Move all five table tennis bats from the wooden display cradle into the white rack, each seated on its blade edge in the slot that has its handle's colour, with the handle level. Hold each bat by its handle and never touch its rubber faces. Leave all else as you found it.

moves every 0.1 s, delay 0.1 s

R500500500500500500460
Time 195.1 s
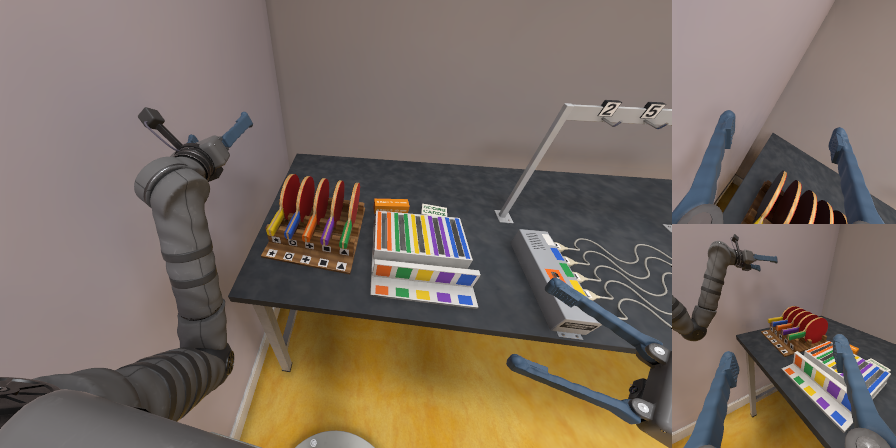C544 R572591293430513570567477571124e590633187 L435565395494508599594466508124e439633291

R499501505499500500460
R498503512496501500460
R496505526492501501500
R493508540487502501460
R491511552484503501460e535499551
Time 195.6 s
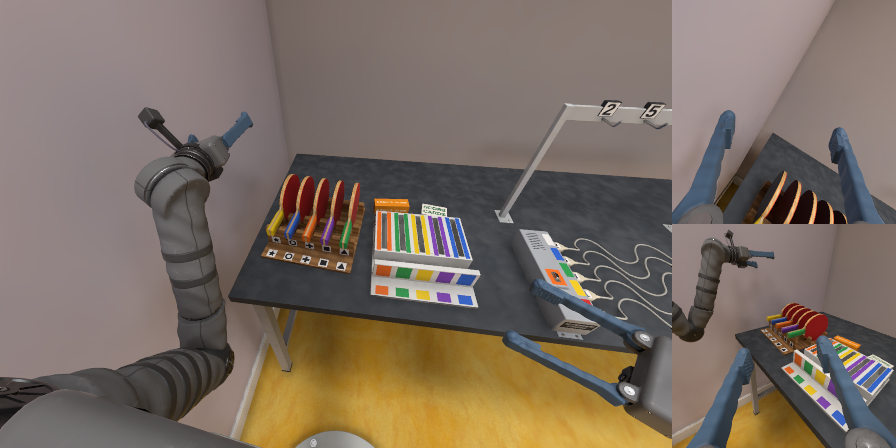C544 R571592300430518569567483572084e596634194 L435565395494508599594466508124e439634291

R490513559482504501460e536496560
R491513562481505501460e533493566
R491513563480506500476e530489569
R488513562480507500500e524487569
R484514560480508499500e517486569
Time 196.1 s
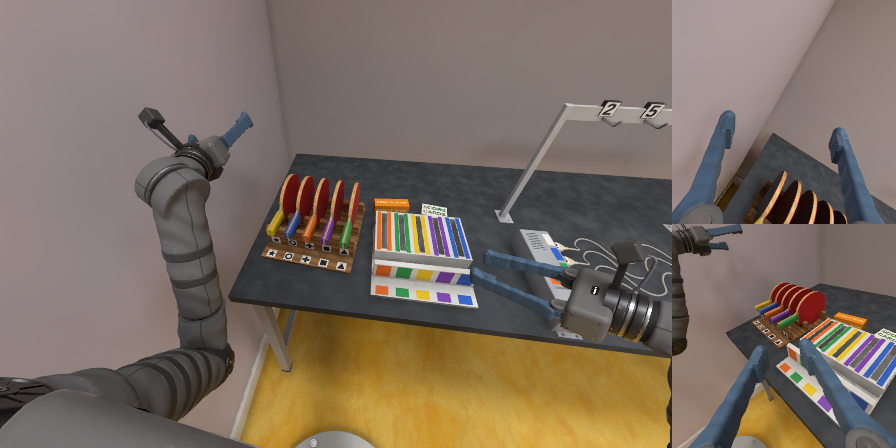C544 R566598327434536566572505569042e610630222 L435565395494508599594466509124e439633291

R477515556480510498500e509485568
R470515553480511497500e501484569
R464515550481513496500e496482569
R461514548481513495500e500473568
R460514546482514495500e504463568
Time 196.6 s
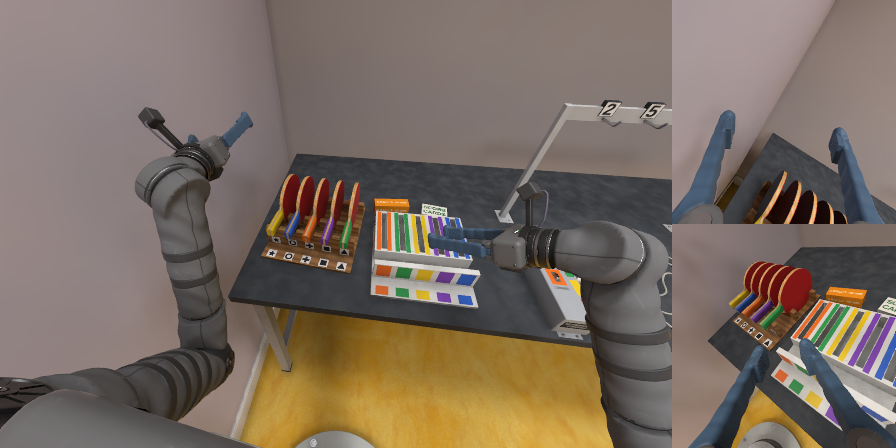C544 R556604348444555562581519556042e611625245 L435565395494508599594466509124e439633291

R460514546482515495500e504455568
R461514545483515495500e499450567
R462514543483516494500e491447567
R463515539484516493500e483448563
R462518534485517493500e474451558
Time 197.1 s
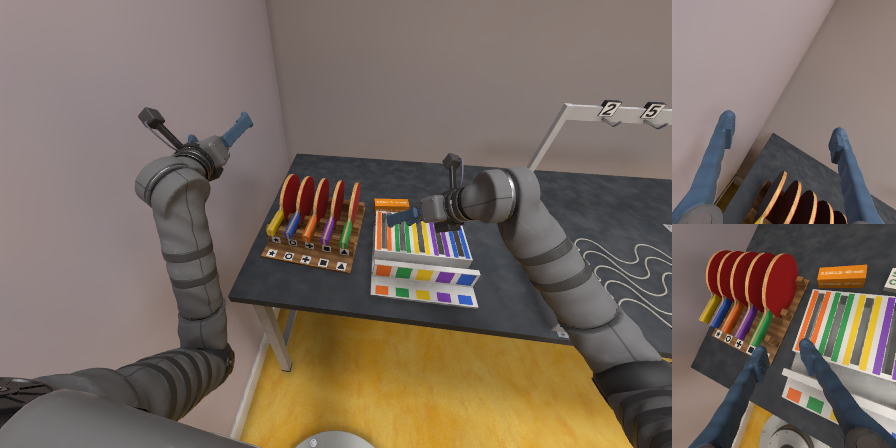C544 R537611369464576554593524528042e610602280 L435565395494508599594466509124e439633291

R462522529487518492500e467455551
R462526523488518491500e461458546
R462528519489518490500e455459542
R462528517490518490500e448460539
R463526515491519490500e443461534
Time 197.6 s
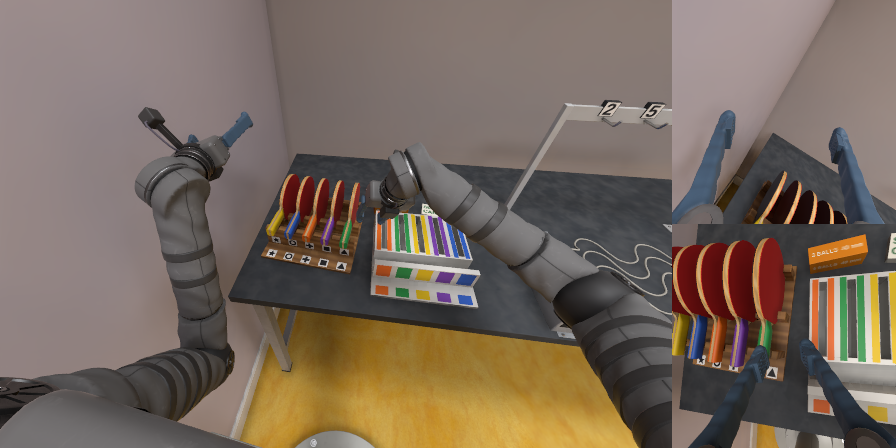C544 R521622379488589544599514499042e593584300 L435565395494508599594466509124e439633291

R465524514492518490500e438463529
R471519512494515491500e442470521
R479514509496511493500e453478513
R487508505498507496500
hold
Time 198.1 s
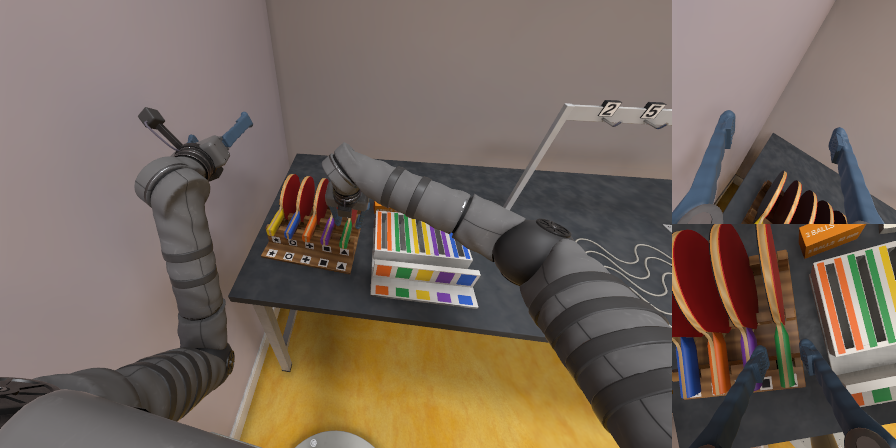C544 R510630384508593536597500477042e570572309 L435565395494508599594466509124e439633291

hold
hold
R500501500
R501506502
R502512504e499501500
R503519507e498501500
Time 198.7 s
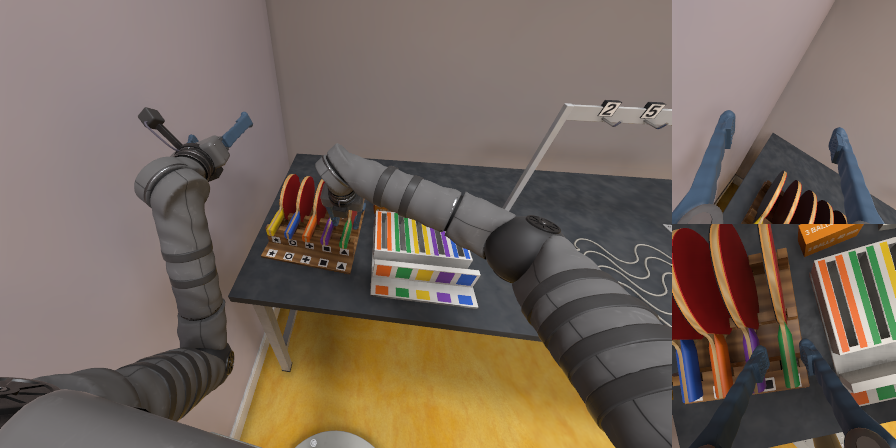C544 R509631385509593536597500476042e569572309 L435565395494508599594466508124e439633291

R503523508500499500500e496501500
R503522508e495502500
R502519507e495502500
R501512505
hold
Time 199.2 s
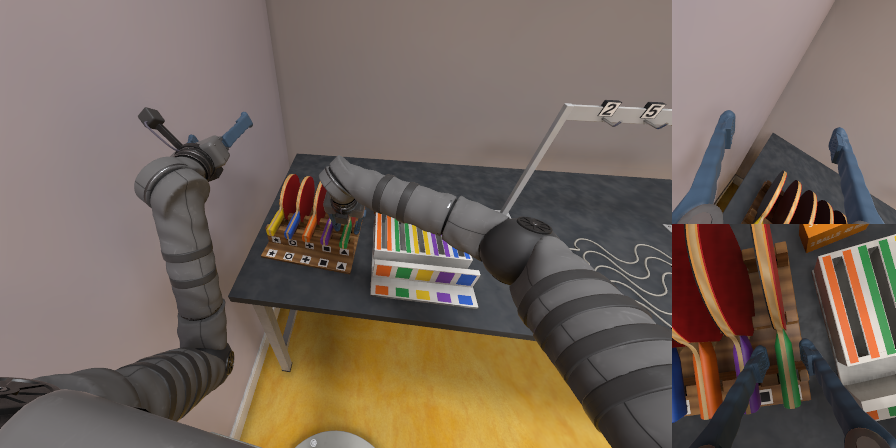C544 R510640388509593536597500477042e567573309 L435565395494508599594466508124e439633291

hold
R500500500500500500460
R500500500500500500460
R500500500500500500460
hold
R500500500500500500474
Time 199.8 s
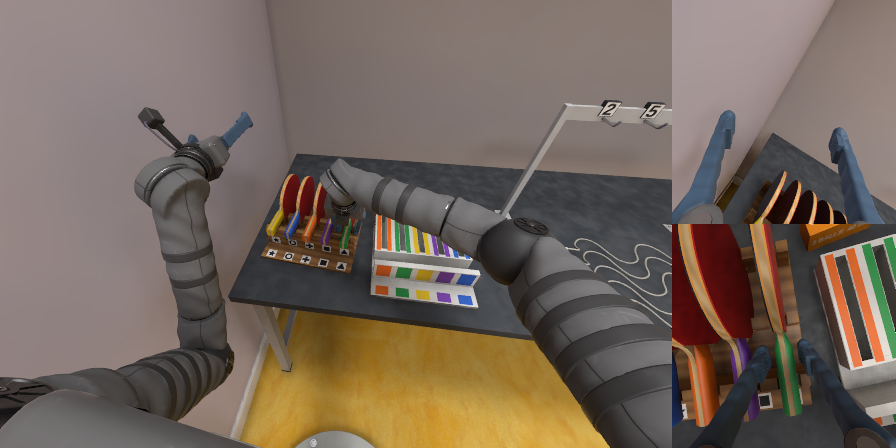C544 R510641388508593536597500477022e567573309 L435565395494508599594466508124e439633291

hold
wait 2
R500492500e501491502
R500483500e503480504
R501470500e505467505
R503462498e509464505
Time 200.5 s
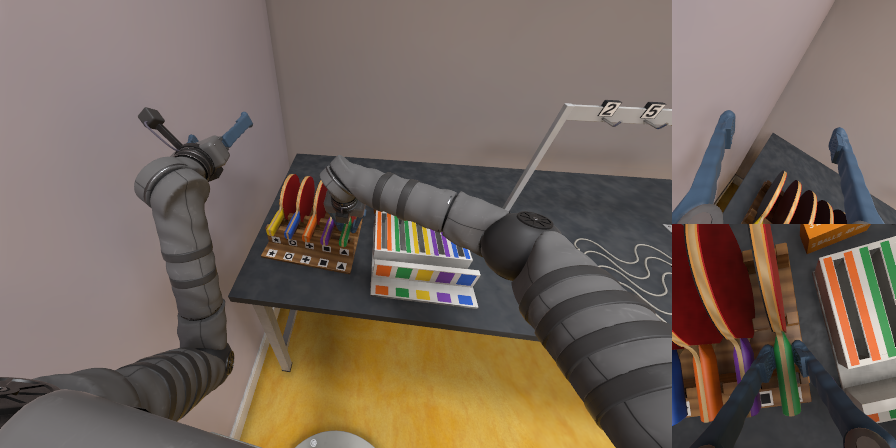C544 R510637388508593536597500477022e568567310 L435565395494508599594466508124e439633291

R515461492500499500500
R529466484500498500500
R545475476500497500500
R555483471500496500500
R560489467500495500500
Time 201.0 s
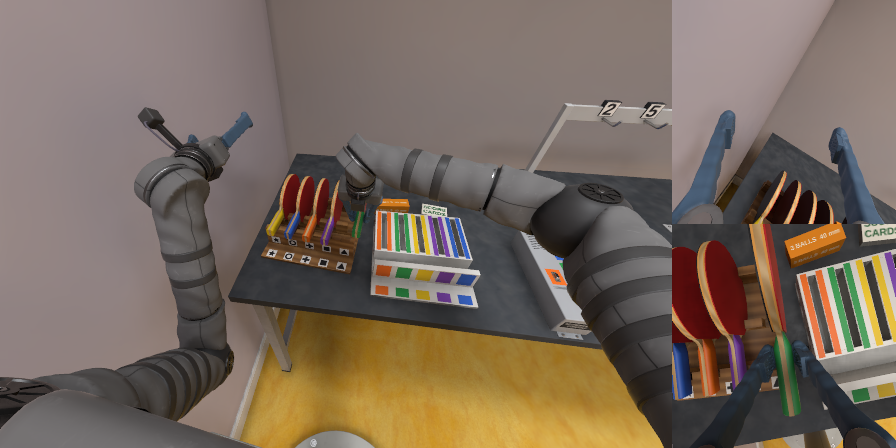C544 R523623381507593537598500481022e586557308 L435565395494508599594466508124e438634291

R562494467500495499500
R560500467499496499500
R555506470499497499500
R541511477
R526514485
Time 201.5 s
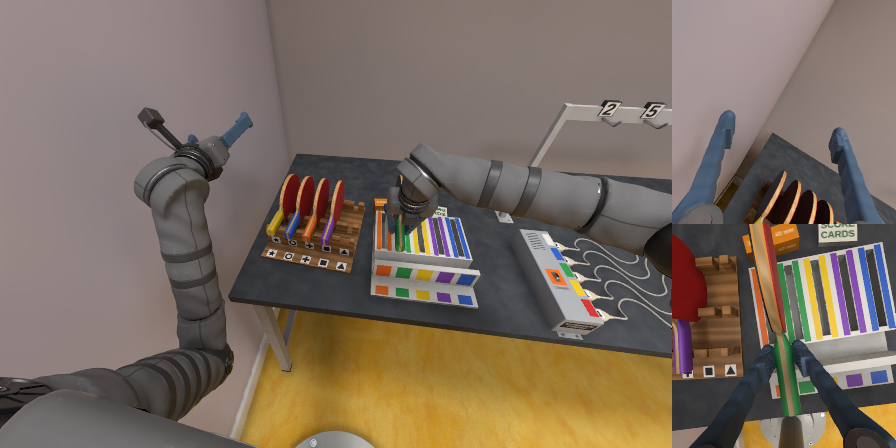C544 R547623368505593537599500486022e612556296 L435565395494508600594466508124e438634291

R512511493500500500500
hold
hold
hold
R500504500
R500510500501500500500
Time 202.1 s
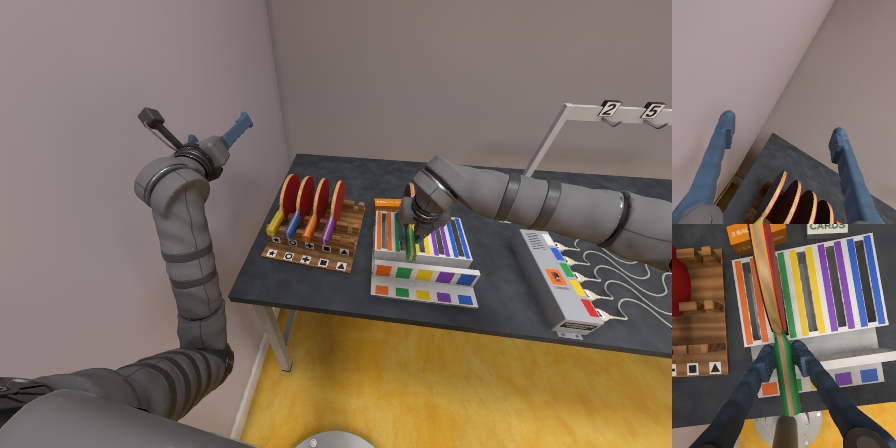C544 R550626366505593537599500486022e615558294 L435565395494508599594466508124e439633291

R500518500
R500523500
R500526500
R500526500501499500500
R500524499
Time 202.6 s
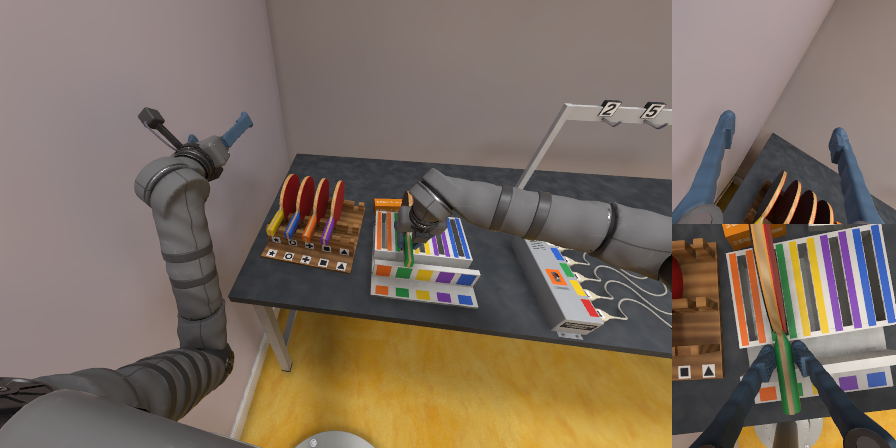C544 R550635366505593537599500486000e614563294 L435565395494508599594466508124e439633291

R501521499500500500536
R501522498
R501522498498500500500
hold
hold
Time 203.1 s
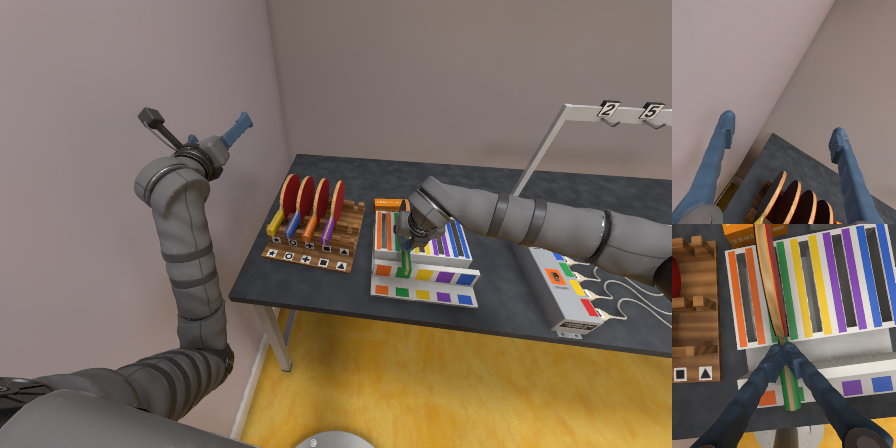C544 R550636367505592539599500487000e615564294 L435565395494508599594466508124e439634291

hold
hold
hold
R500499500
hold
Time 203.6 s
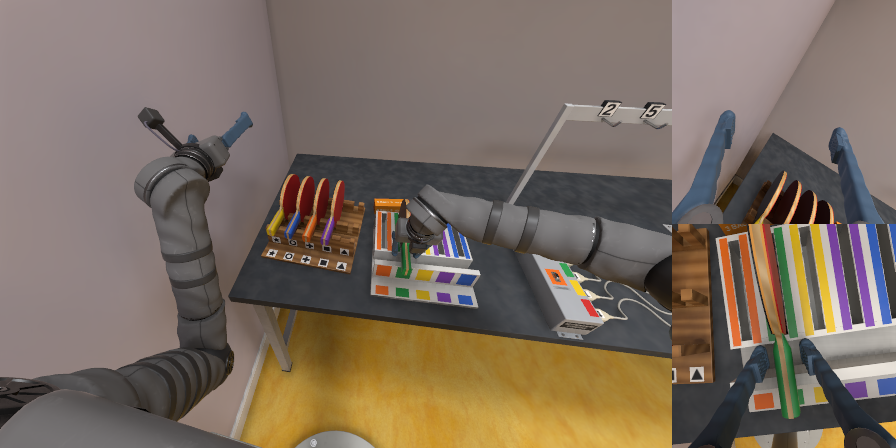C544 R550641366505593537599500487042e614567294 L435565395494508599594466508124e439634291

hold
hold
R500493497
R499484494
R496472490
R491465490
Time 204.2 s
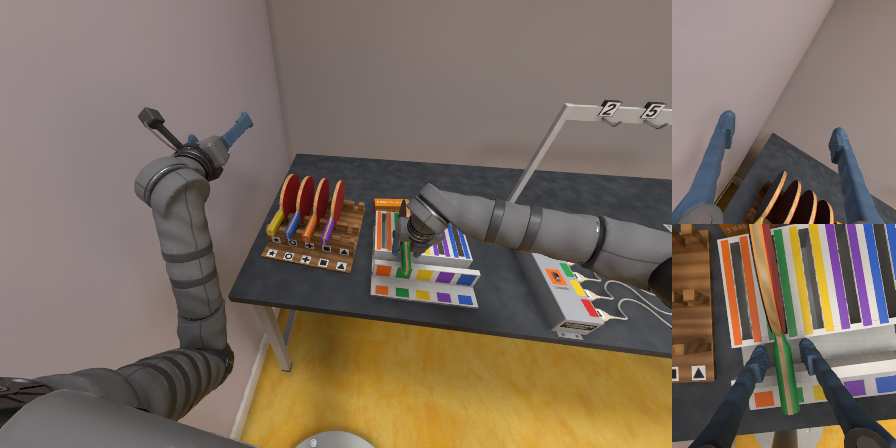C544 R550638365504593538599500487042e615564293 L435565395494508599594466508124e439633291

R478468498500501500500
R464477509
R451487519499502500500
R443492525500503500500
R439495528500504500500
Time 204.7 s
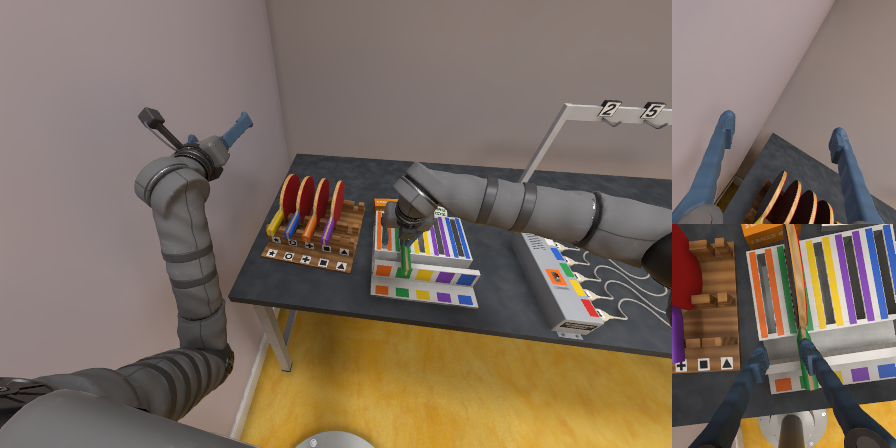C544 R537627367505593537599500485042e602559302 L435565395494508599594466509124e439633291

R437496529500504500500
R437497529500504500500
R438498529501504500500
R440501529501503500500
R444504526501503500500
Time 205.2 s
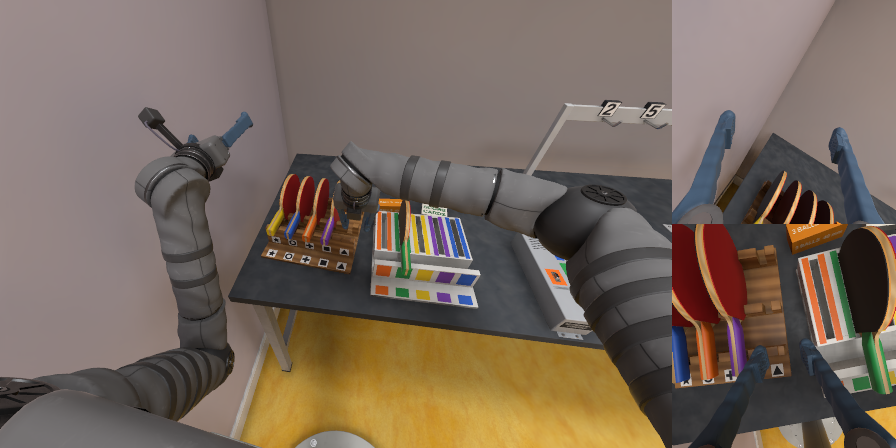C544 R510626380508593536598500479042e572558311 L435565395494508599594466509124e439633291

R458508520
R472511513
R487509507
hold
hold
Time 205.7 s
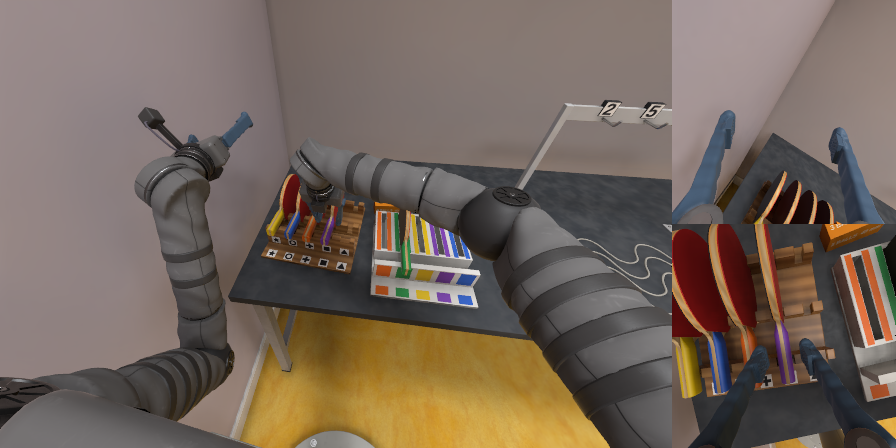C544 R496629386509593536597500477042e555561311 L435565395494508599594466508124e439633291

hold
R501507503
R502513506
R503522509
R503526510
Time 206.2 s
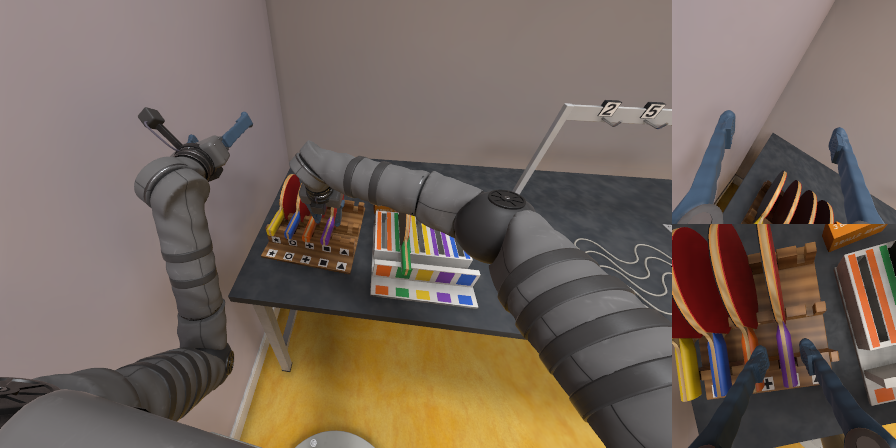C544 R496631387508593536597500477042e555562311 L435565395494508599594466508124e439633291

R502525510
R501521508501500500500
R501512506
R500506502
R500501501
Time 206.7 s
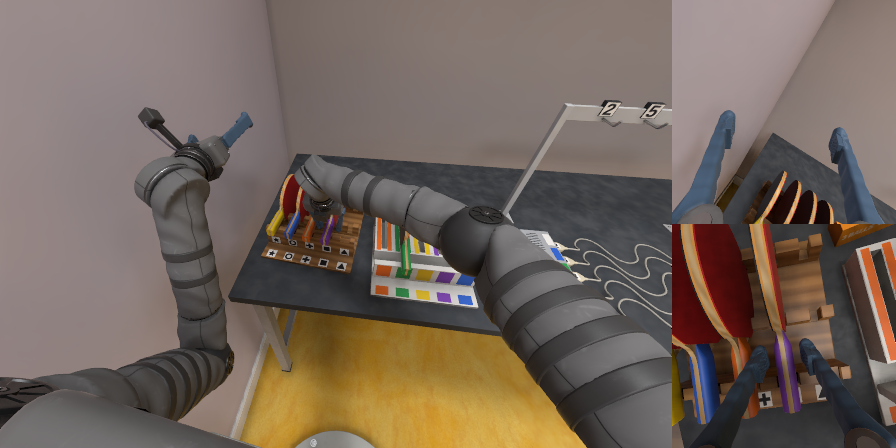C544 R497641391509593537597500477042e551568310 L435565395494508599594466508124e439633291

R500500500500500500460
R500500500500500500460
R500500500500500500460
hold
R500500500500500500463
hold
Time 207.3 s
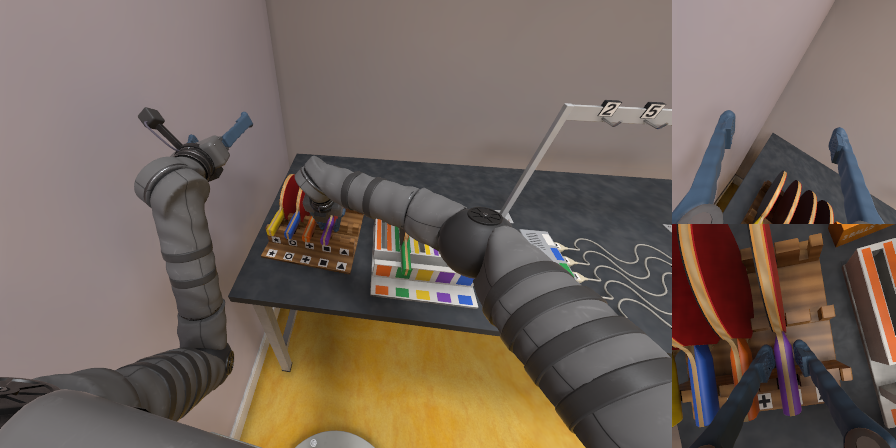C544 R497641391509593537597500477022e551568310 L435565395494508599594466508124e439633291

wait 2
R500493500
R500484500
R500469501
R501458500
R504446499
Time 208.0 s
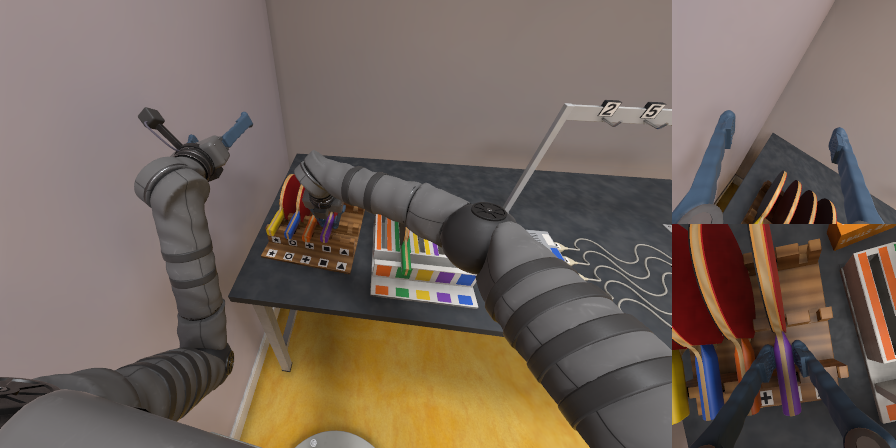C544 R497635391508593536597500477022e552563311 L435565395494508599594466508124e439633291

R508439497500499499500
R517436494e527464502
R526439490500498500500e537465501
R539447486500498500500
R548456483500498500500
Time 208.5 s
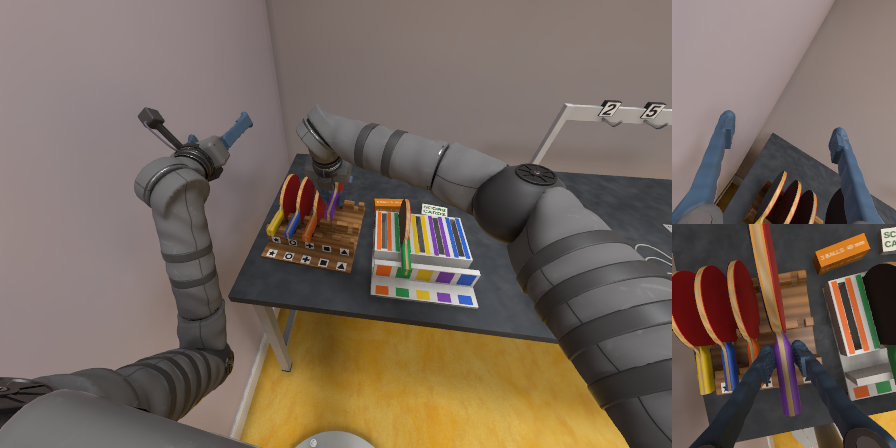C544 R503609389508593537598500479022e565548311 L435565395494508599594466508124e439634291

R556468480500498500500
R562478478500498500500
R565488477499498500500
R566493477499498499500
R566496477499498499500
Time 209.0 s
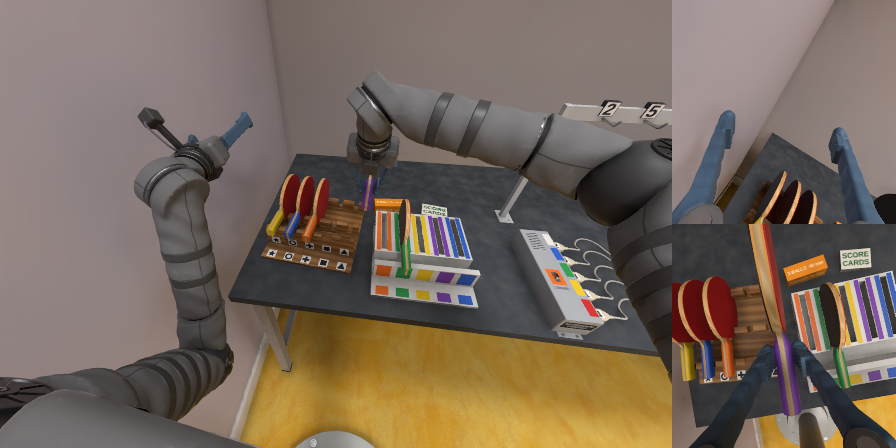C544 R528598380506592538598501482022e594541305 L435565395494508600594466508124e438634291

R567497476
R567500476500498500500
R566504476e556509464
R564512477500498500500
R561522478
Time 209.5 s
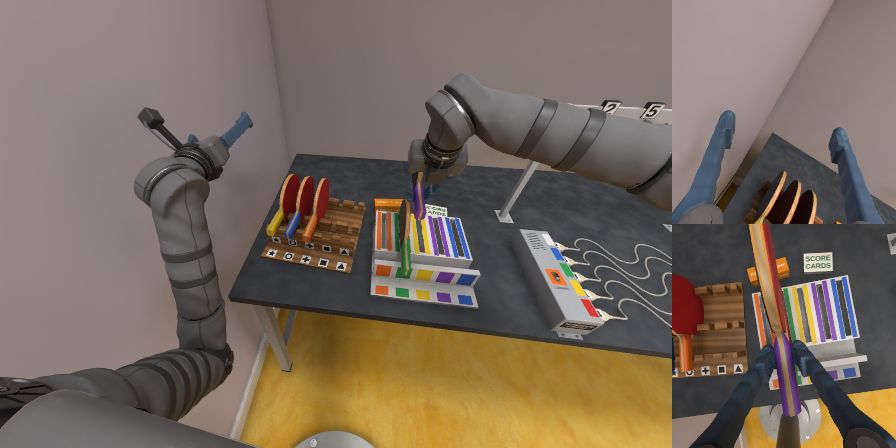C544 R556597370505592538599500485022e619543290 L435565395494508600594466508124e438634291

R553535481
R544546484
R531554489
R521556493
R511547496
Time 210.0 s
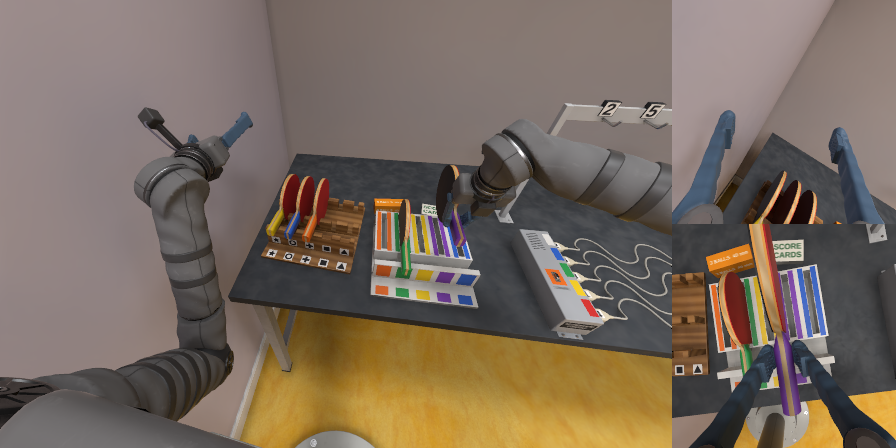C544 R576615363505593538599500486022e632555278 L435565395494508599594466508124e438634291

R505534498
R502518499
hold
hold
hold
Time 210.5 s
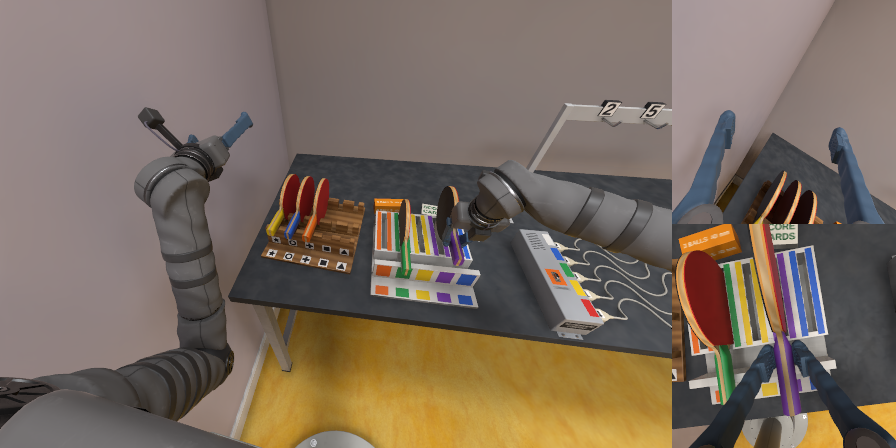C544 R578626362505593537599500486022e632560277 L435565395494508599594466508124e439633291

hold
R500504500
R500510500
R500518500
R500522500
R500526500
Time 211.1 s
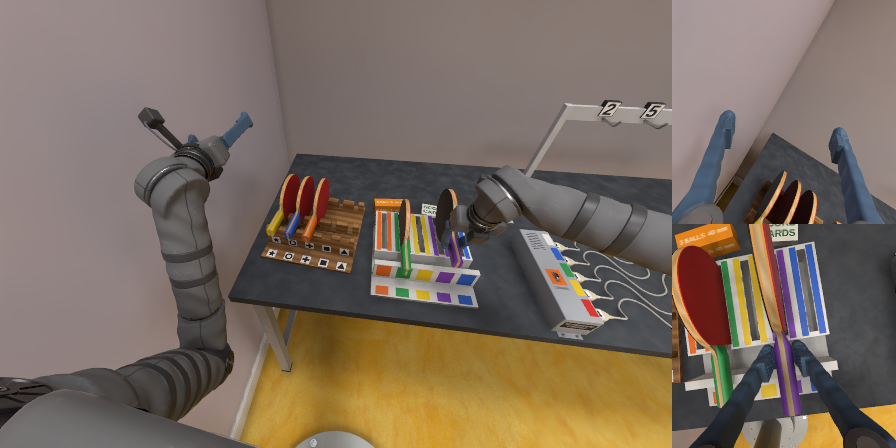C544 R578630362505593537599500486022e632562277 L435565395494508599594466508124e439633291

R500526500
R500523500
R500518500500500500520
R500511500
hold
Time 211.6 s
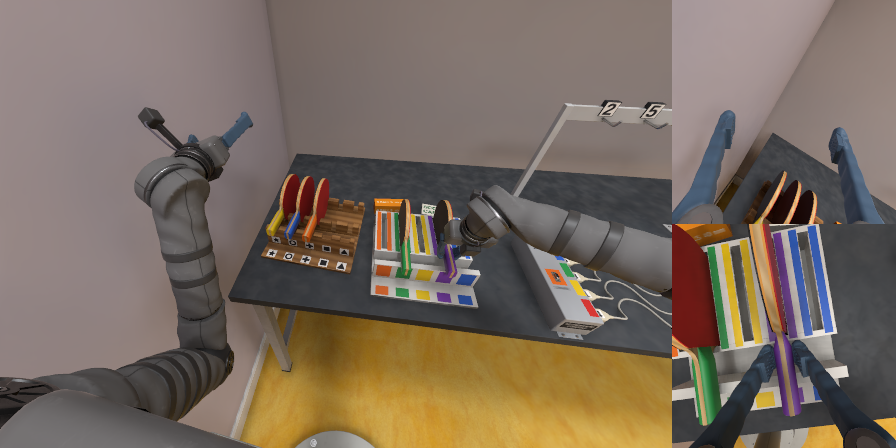C544 R578640362505593537599500486022e631567277 L435565395494508599594466508124e439633291

hold
hold
hold
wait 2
R499495498 L506504499499501500460
R499488495 L514510498497501501460
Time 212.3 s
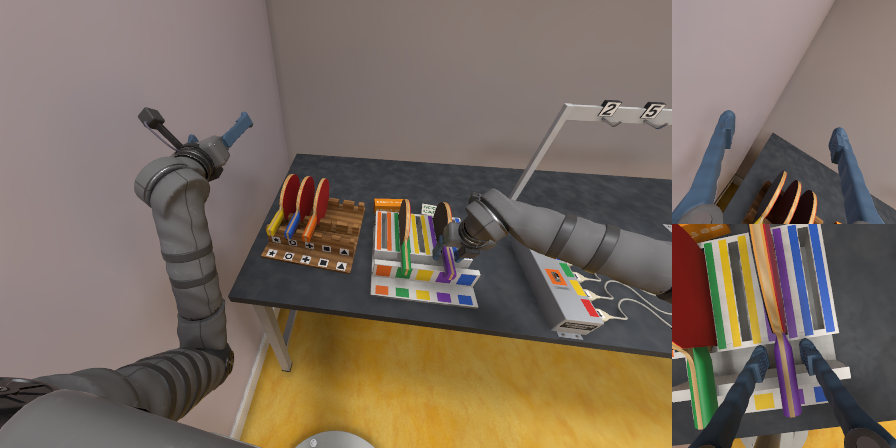C544 R578641362505593537599500486042e631568277 L435566395494508599594466508124e439634291

R500476490 L529520497493503503460
R502467486 L540529496489506505460e521502497
R512467485 L547534495485508507460
R520473486 L548535494482509508462
R524484489 L546533495481509508500
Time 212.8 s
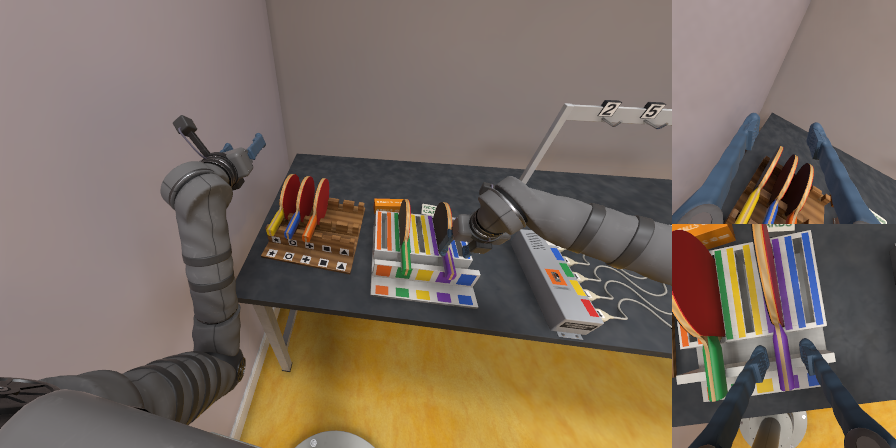C544 R581629357505592538599500486042e636561273 L451577393501524597597475505043e446634290

R520492492500501500500 L543533495480510508500e533491512
R513497496 L538533495480510508500e535489511
L536534495480510508500e535489510
L532535495480510508500e533489508
L530537495480510508500e531489507
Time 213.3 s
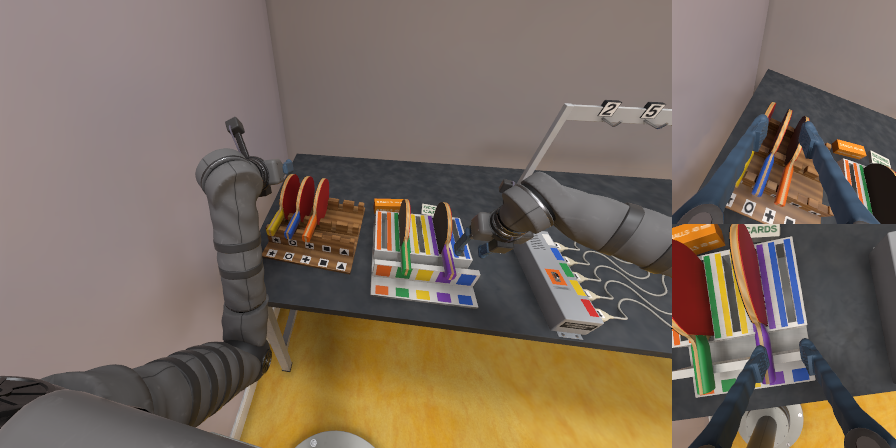C544 R586627355506592538599500485042e639560268 L468592391510552585599487497042e460630294

L528540495480510508500e529490504
L526543495480509508500e526491502
L523547496481509508500e521493500
L520552496481509508500
L515556496482509507500
